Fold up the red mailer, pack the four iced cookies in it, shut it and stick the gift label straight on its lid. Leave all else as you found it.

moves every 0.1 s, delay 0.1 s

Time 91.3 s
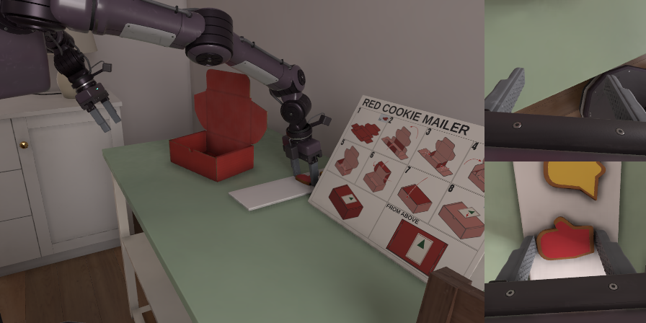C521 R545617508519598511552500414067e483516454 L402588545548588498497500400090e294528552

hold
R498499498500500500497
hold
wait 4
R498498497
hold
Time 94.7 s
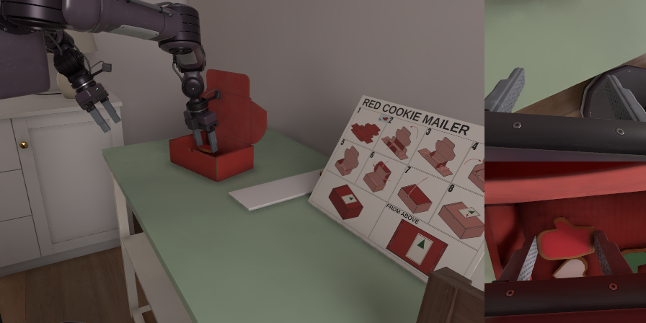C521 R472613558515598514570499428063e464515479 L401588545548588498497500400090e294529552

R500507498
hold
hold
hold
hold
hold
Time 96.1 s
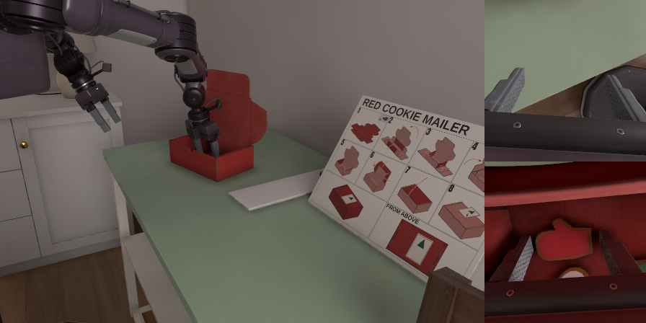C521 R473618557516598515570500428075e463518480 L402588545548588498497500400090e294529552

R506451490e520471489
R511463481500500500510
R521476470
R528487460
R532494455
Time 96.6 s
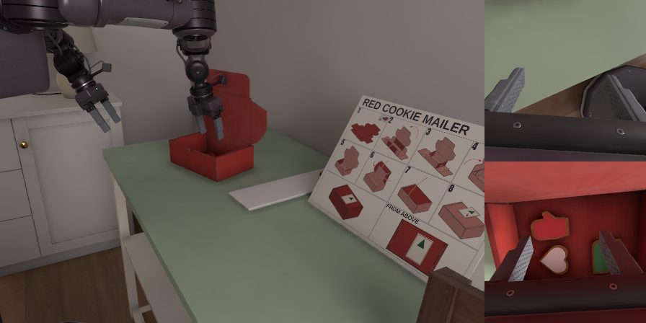C521 R478597550516598515570500428075e476506469 L401588545548588498497500400090e294528552

R532495454e524493459
R532495454e520492459
R533496455e516494460
R536497457e512497462
R538498459500501500500e509497463
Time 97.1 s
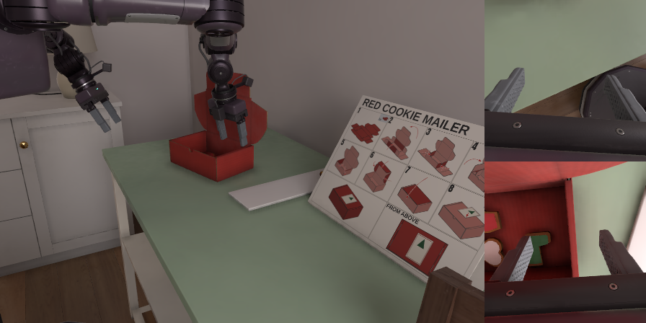C521 R494595527516598515570500428075e489502444 L402588545548588498497500400090e294529552

R541499461500502500500e506496467
R542500464500503500500
R543502468500504500500
R545504472499504500500
R548508480499504500500
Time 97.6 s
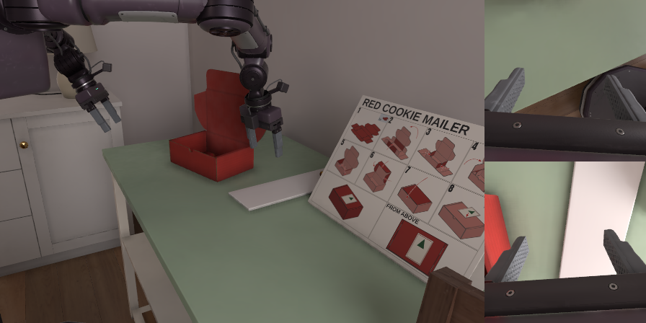C521 R519595504516598515566500425085e492501426 L402588545548588498497500400090e294529552

R547510488500504500500
R529507494
R508501498500501499500
hold
hold
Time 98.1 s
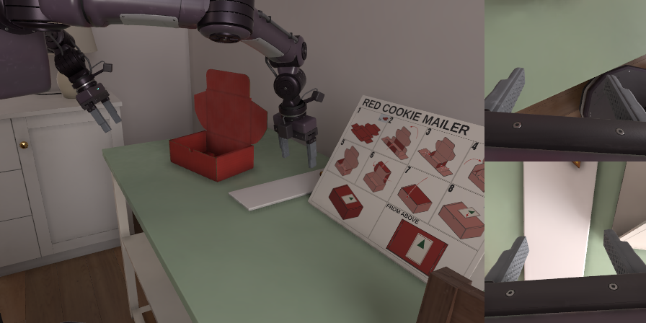C521 R538599498516598513563500422085e492503428 L402588545548588498497500400090e294529552

hold
hold
R499500501
R498500501
hold
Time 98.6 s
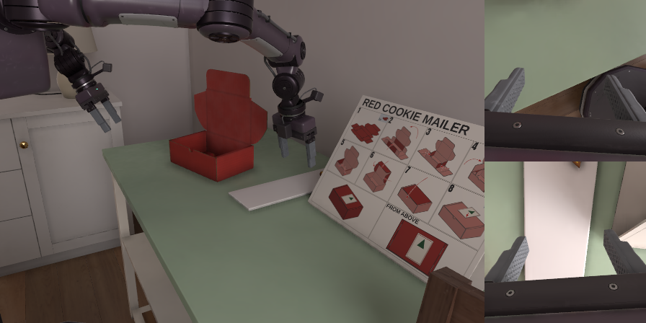C521 R537599498517598513562500422085e492503428 L402588545548588498497500400090e294529552

hold
hold
R500499499
R500499497500501500500 B500500501
R500499495 B500500503
R501499492500501500500e500496499 B500500506
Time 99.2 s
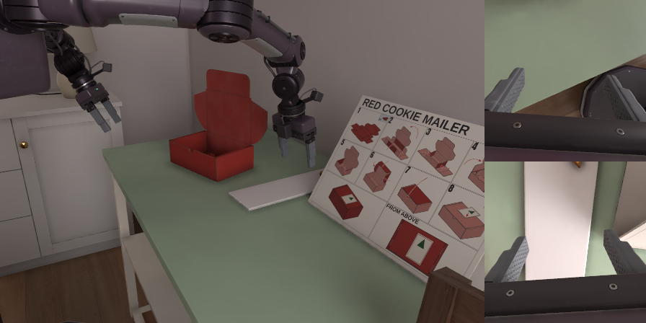C521 R537599498517598513562500422085e492503428 L402588545548588499497500400090e294529552

R502499491500501500500 B500500508
R502498489500502500500 B500500509
R502499486500502500500 B500500510
R503499483500503500500 B501500512
R504499482500503500500 B501500514
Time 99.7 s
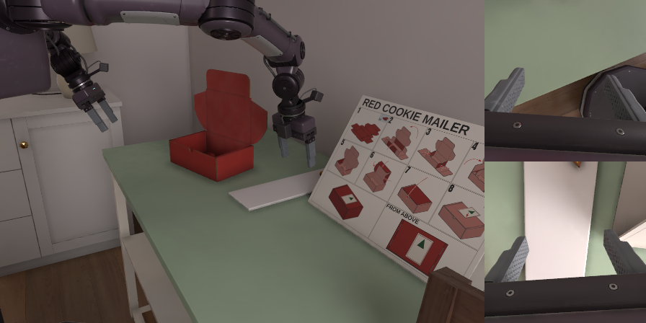C521 R537599498517598513562500422085e493502428 L399588546548588500501500400090e291528550

R505499481500503500500 B500500515
R505499478500503500500 B500501516
R505499476500504500500 B500501518
R506499476500504500500 B500500519
R506499475500504500500 B501500520
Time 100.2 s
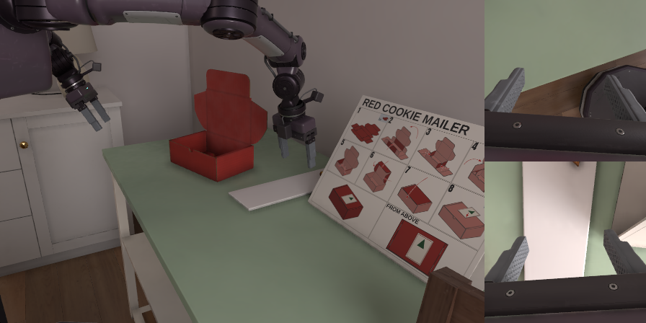C521 R537599497517598513562500422085e494501427 L393588548548588503506500400090e285528546

R507499473500504500500 B501500521
R507499472500504500500 B500500522
R506499471500505500500 B500500522
R507499470500505500500 B501500523
R507499470500505500500 B501500523
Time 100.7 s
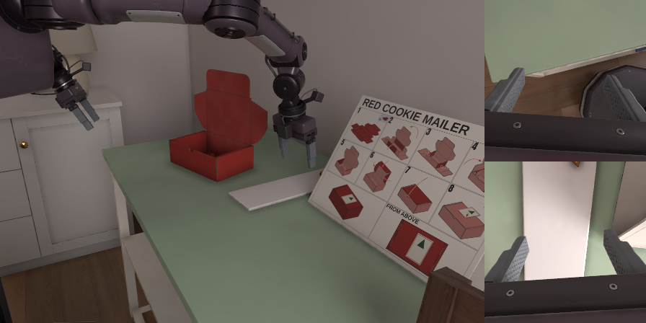C521 R537599497517598513562500421085e495501427 L384588551547588507515500401090e277529539

R508499470500505500500 B500500523
R508499470500504500500 B500501523
R507499470500504499500 B501501524
R506499470500505499500 B501500524
R506498471500505500500 B500500523
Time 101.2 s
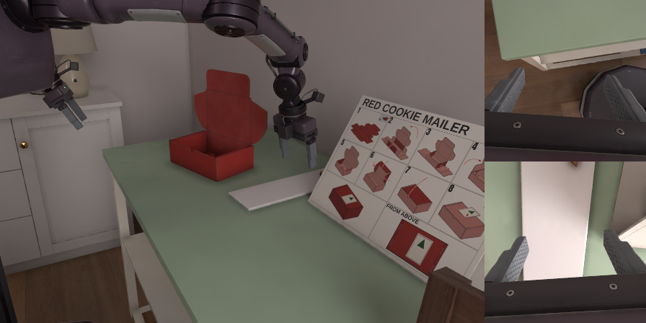C521 R538599497517598513562500421085e495500427 L374588553546588511524500403090e269529532

R508499471500505500500 B500500523
R507499472500504500500 B501500522
R506499473500504500500 B501500521
R506499474500504500500 B500500520
R505499475500504500500 B500500519
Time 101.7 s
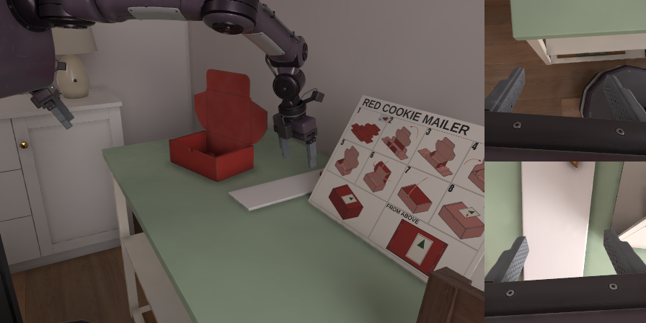C521 R538599497517598513562500421085e494499428 L365588554545588515532500405090e262529524

R505499476500504500500 B500500518
R505499478500504500500 B500501517
R505499480500503500500 B501501516
R504499482500503500500 B501500514
R503499484e497501491 B500500513
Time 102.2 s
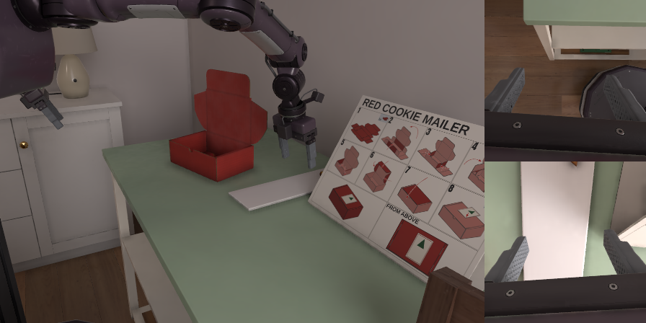C521 R538599497517598513561500421085e493498429 L358588554544588518538500408090e256529517

R503499485500502500500e497502492 B500500511
R503498487500502500500e498501494 B500500509
R502498490500502500500e499500496 B500500508
R501499492e499500498 B500500507
R500499495e499500499 B500500504
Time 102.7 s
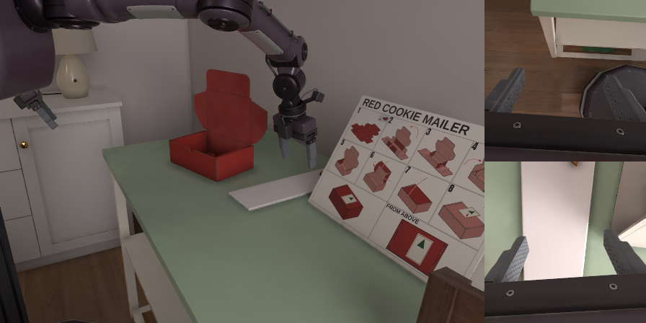C521 R538599497517598513561500421085e492498429 L353588554543588520542500409090e253529512

R500499497e500500500 B500500502
Re500500501
hold
hold
R512508516500513500497
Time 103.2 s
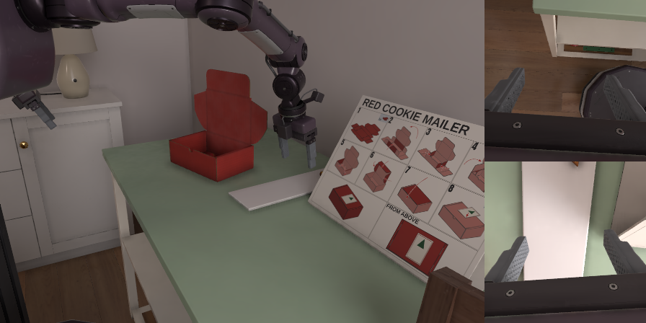C521 R538599497517598513562500422085e492498430 L352588554543588520543500410090e253529511

R525517533500525500500
R532520537500524499500
R537519530500519499500
R537517519500511499500
R534516510500504499500
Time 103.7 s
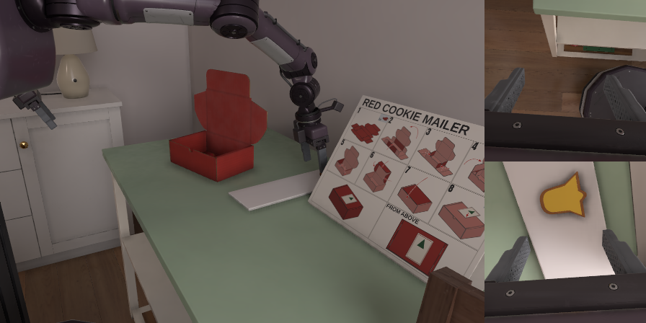C521 R554609512520598506531500405082e496503456 L352588554543588520543500410090e253529512

R523517504
R510519502501500499497
R502513500
R499503499500500499497
hold
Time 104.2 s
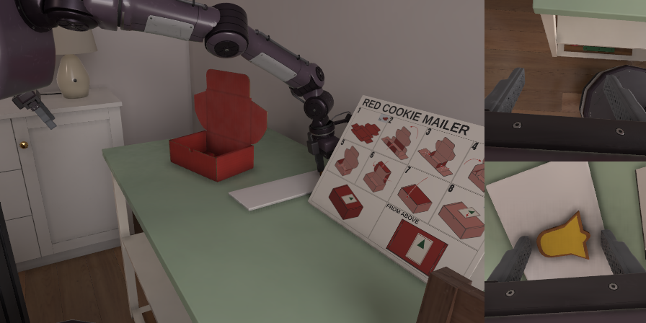C521 R563617514521598506529500404076e491514474 L352588554543588520543500410090e253529511

R499498499500500500497
hold
R498499499500500500497
hold
R498498499500500500497
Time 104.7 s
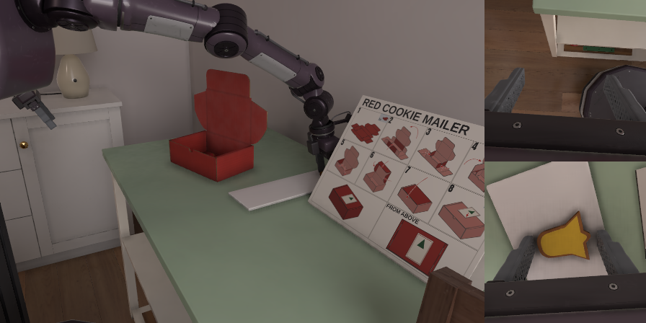C521 R563617514521598506529500404070e491514474 L352588554543588520543500410090e253529511

hold
R499499499500500500497
R499499499
R498498499501500500497
hold
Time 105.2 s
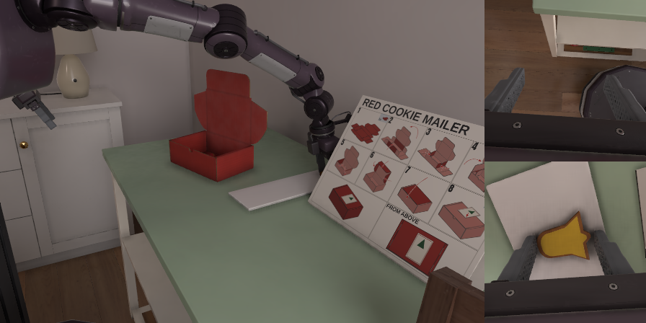C521 R563617514520598506529500404061e490514475 L352588554543588520543500410090e253529511

R499498498500500500497
hold
R498499500500500499497
hold
hold
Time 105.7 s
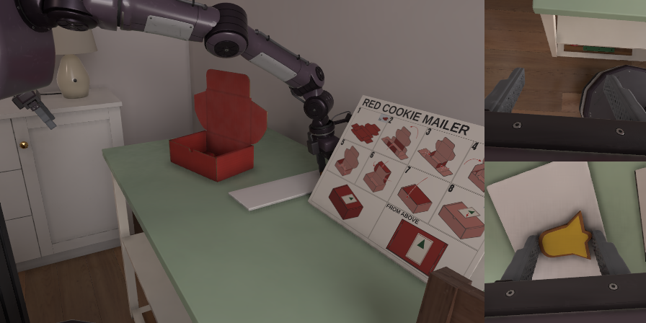C521 R563617514521598506529500404059e491514474 L352588554543588520543500410090e253529511

hold
R497485498500499500500e505485493
R492472496e511475479
R479472490500497500500e512477462
R467477487500494500500
